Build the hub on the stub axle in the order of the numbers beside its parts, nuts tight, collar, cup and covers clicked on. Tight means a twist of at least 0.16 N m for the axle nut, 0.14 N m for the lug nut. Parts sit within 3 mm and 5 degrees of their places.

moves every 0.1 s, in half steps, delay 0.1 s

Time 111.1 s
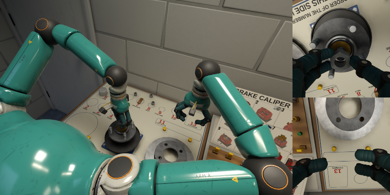C543 R546626353500600500409500542037t500472630i512526631m488526631e565589284 L476640362501600499437501578023t500520645i512482646m488479647e413559397

L500522500t500491497
L500512500t500490497i500505498m500510497
L502504499t500492498i500503499m500509498
L503502501t500490497i500504498m500510497
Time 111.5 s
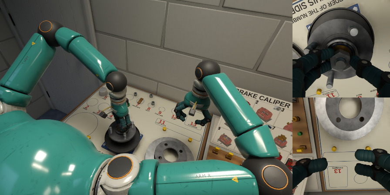C543 R546626353500600500409500542037t500472630i512526631m488526631e565589284 L476644362501600500438501578023t500520645i512482646m488479646e415561398

Lt500489496i500505498
L503502501498508501500t500487495i500506498m500511496
L504502503498550501500
L506502503501594502500e508528516
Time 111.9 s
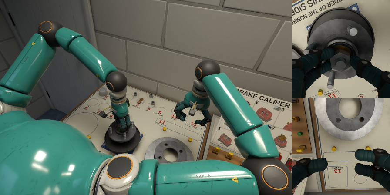C543 R546626353500600500409500542037t500472630i512526631m488526631e565589284 L476644362501600499444501583022t500520645i512482646m488480646e415561398

L508500503501612502500t500488496m500511497
L507500501500616500500
L507500501499618498500
L506500499497620499500e506532515
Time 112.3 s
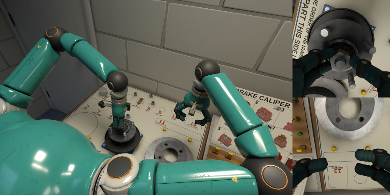C543 R546626353500600500409500542037t500472630i512526631m488526631e565589284 L476644362500600500523500597023t500520645i512482646m488479646e416568402

L508500498498618501500
L507500496500618500500
L504500495499618498500
L504502495499620498500e507528510
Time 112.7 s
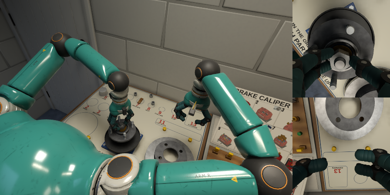C543 R546626353500600500409500542037t500472630i512526631m488526631e565589284 L477644362499600500585501553023t500520645i512481646m488479646e417575405

L504502495500618500500
L502500495500618500500
L502500495498618501500
L500500496498618501500
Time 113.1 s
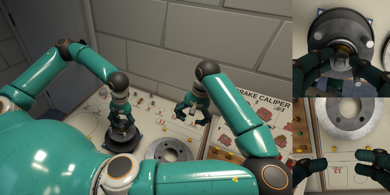C543 R546626353500600500409500542037t500472630i512526631m488526631e565589284 L477645362500600500590500457022t500519645i512481646m488479646e419581408

L500500496497618499500e503520505
L498500496499618498500
L499500498500618500500
L499500498500618500500
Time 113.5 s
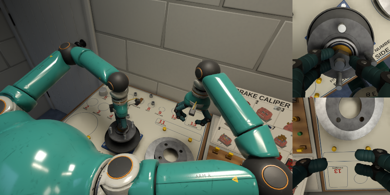C543 R546626353500600500409500542037t500472630i512526631m488526631e565589284 L477645361500600500524500403022t500519645i512481646m488479646e419587409

L498500501500618500500t500491497i500505498
L498500501500616500500t500492498i500504499m500510497
L499500503498616501500i500503499e502520504
L499500503498616501500m500509497
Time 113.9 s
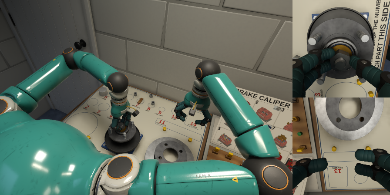C543 R546626353500600500409500542037t500472630i512526631m488526631e565589284 L477645361500600500439500420023t500520645i512482646m488479646e421593410

L499500503500616500500t500490496i500503499m500509497
L500500504500608500500t500492497m500507498
L502498504500568500500t500497499i500501500m500503499
L502494504t500501500i500499500m500499500
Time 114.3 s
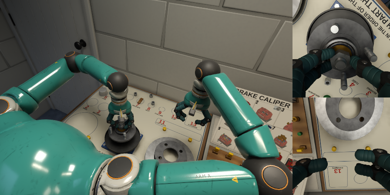C543 R546626353500600500409500542037t500472630i512526631m488526631e565589284 L476645361499600499401499489023t500521645i512482646m488480646e421597410

L502494504t500502500i500497500m500498500
L502492504502490499500t500502500i500497500m500497500e497486499
L501490502502450499500e496476497
L502488499500408500500i500499500m500499500e495474498
